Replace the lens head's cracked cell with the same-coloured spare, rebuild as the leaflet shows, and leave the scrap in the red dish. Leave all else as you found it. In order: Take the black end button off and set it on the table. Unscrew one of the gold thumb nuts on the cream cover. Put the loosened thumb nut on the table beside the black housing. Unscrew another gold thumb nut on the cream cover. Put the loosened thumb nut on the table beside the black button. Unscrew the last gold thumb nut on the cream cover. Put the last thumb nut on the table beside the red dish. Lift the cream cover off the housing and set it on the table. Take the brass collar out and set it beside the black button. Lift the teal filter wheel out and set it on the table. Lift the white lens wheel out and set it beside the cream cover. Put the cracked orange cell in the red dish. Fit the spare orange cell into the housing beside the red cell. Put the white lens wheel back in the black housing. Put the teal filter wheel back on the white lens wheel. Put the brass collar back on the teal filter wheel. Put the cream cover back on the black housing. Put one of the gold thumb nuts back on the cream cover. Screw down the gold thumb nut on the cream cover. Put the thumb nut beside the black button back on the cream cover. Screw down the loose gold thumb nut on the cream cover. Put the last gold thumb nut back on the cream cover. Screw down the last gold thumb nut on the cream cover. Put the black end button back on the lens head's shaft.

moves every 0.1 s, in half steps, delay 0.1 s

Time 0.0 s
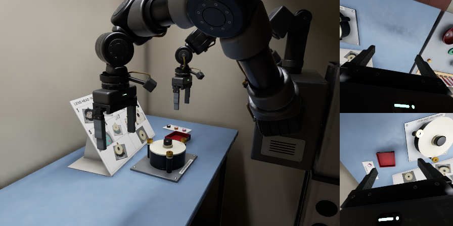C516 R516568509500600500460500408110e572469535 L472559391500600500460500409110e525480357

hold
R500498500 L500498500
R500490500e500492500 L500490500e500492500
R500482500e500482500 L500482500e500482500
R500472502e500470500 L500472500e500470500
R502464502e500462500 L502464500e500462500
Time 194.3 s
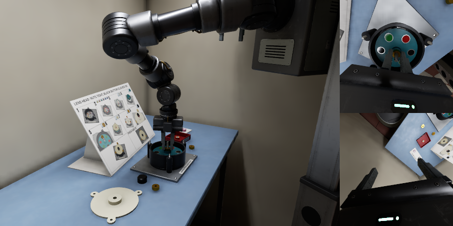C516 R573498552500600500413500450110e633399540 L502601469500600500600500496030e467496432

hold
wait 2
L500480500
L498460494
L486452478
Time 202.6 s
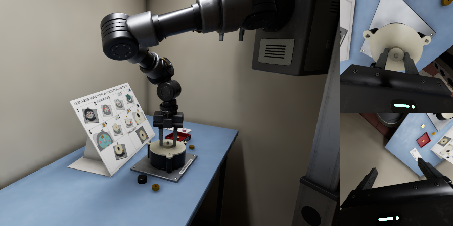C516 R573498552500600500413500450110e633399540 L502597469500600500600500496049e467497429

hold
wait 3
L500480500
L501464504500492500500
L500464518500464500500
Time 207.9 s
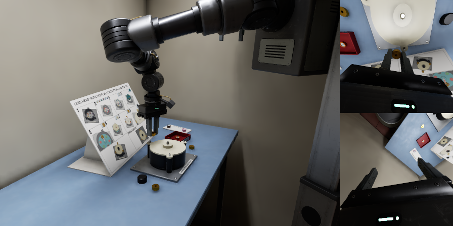C516 R572498552500600500413500450110e633399540 L485591481500600500434500425024e468499428

L494522490
L499526498
L500522500
L502512499
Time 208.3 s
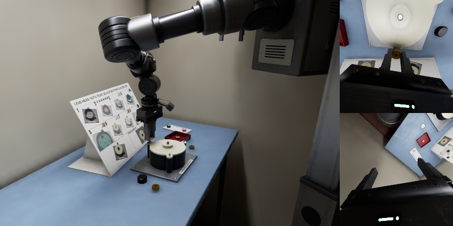C516 R573498552500600500413500450110e633399540 L484595477500600500447500415024e468500425

L502504499500500500500
hold
hold
hold
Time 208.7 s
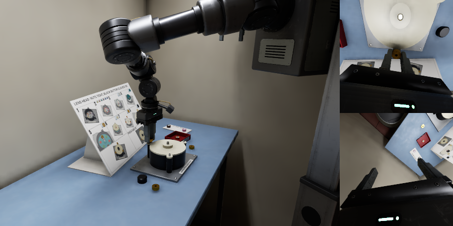C516 R573498552500600500413500450110e633399540 L484596477500600500447500415024e469500425

L503502500499548498500
L503502500499598498500
L503502500500624500500
L503502500500628500500e498492507
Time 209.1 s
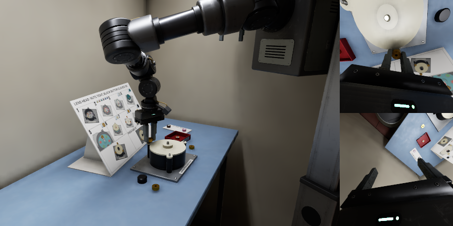C516 R573498552500600500413500450110e633399540 L484596477500600500417500444024e468500425

L503502500500626500500
L503502500498628501500
L502502499498628501500
L502502499500628500500
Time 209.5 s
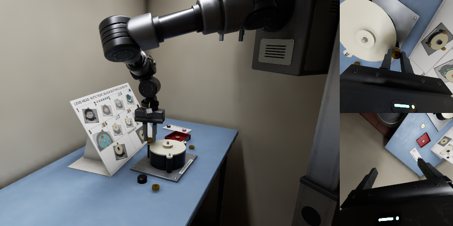C516 R573498552500600500413500450110e633399540 L484596477500600500404500527024e468499426

L502502499500628500500
L502502499500628500500e498492507
L502502499500626500500
L502502499500628500500
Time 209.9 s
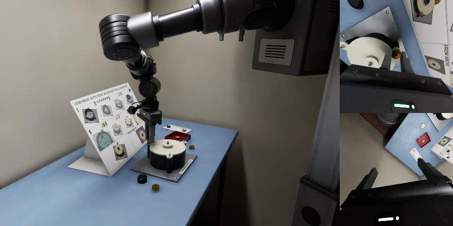C516 R573498552500600500413500450110e633399540 L484596477500600500470500595023e468497426

L502502499500626500500
L502502499498628501500
L502502499498628501500e498492510
L502502499500628500500
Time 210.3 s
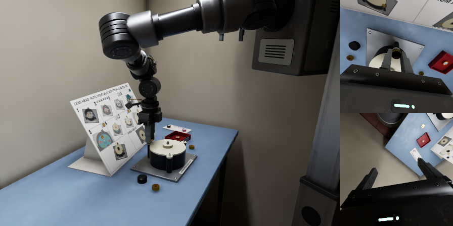C516 R573498552500600500413500450110e633399540 L484596477499600500554500584023e467496427

L502502499499626498500
L502502499497628500500
L502502499498628501500
L500502500500628500500
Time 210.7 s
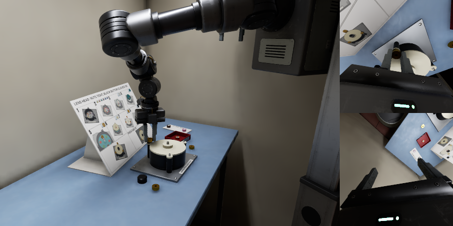C516 R573498552500600500413500450110e633399540 L484596477500600500597500523023e467495428

L500502500500626500500e498492507
L500502500500626500500
L500502500500626500500
L500502500500620500500
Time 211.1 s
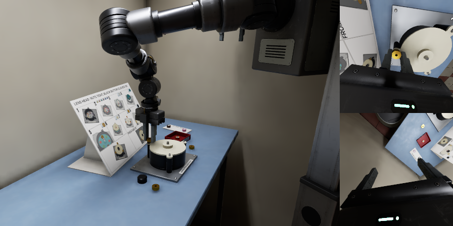C516 R573498552500600500413500450110e633399540 L484596477500600500580500440023e467494429

L500502500500578500500
L500502500500534500510
L500502500500506500509
hold
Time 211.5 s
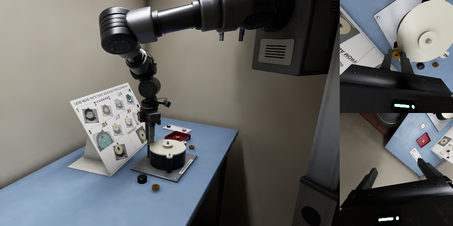C516 R573498552500600500413500450110e633399540 L484597477500600500545500411030e467493429

L500500500
L501498502500492500500
L503498500500450500500
L503498500500406500500e500498503
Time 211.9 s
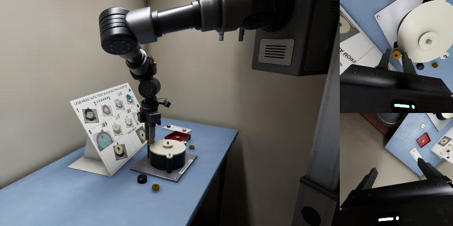C516 R573498552500600500413500450110e633399540 L484597477500600500556500417032e467494429

L500498500500380500500
L500498500500376500500
L500500500500374500500
L500500500500374500500
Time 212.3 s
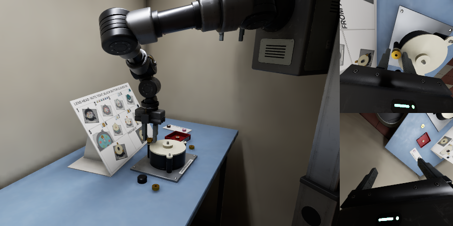C516 R573498552500600500413500450110e633399540 L484596477500600500597500476032e467494429

L500500500500372500500
L500500500500374500500
L500500500500374500500e500502497
L502500499500374500500
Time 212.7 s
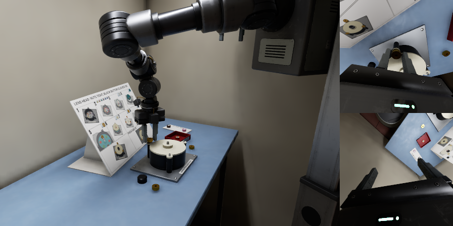C516 R573498552500600500413500450110e633399540 L484597477500600500581500559032e467496427

L500500500500374500500
L502500499500374500500
L500500500500374500500
L502500499500374500500
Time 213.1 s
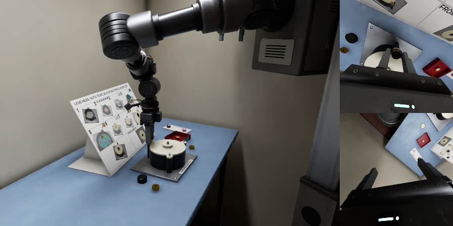C516 R573498552500600500413500450110e633399540 L484597477500600500495500600032e468497426

L500500500500374500500e501502504
L500500500500374500500
L500498503500374500500
L500498500500374500500
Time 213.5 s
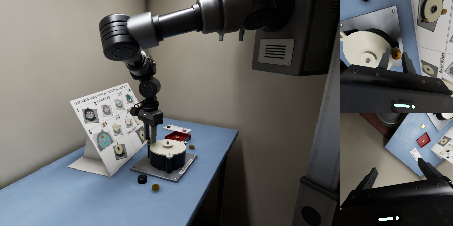C516 R573498552500600500413500450110e633399540 L484597477500600500427500568032e468498426

L502500499500374500500
L502500499500376500500
L501500502500374500500e501504502
L501500502500374500500
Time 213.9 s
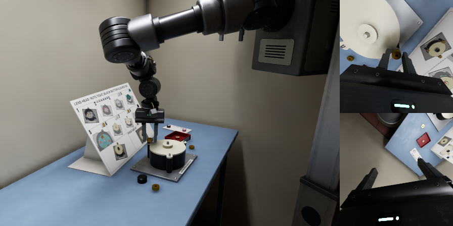C516 R573498552500600500413500450110e633399540 L484596477500600500403500477032e468500425

L500500500500374500500
L502500499500382500468
L500498500500422500500
hold
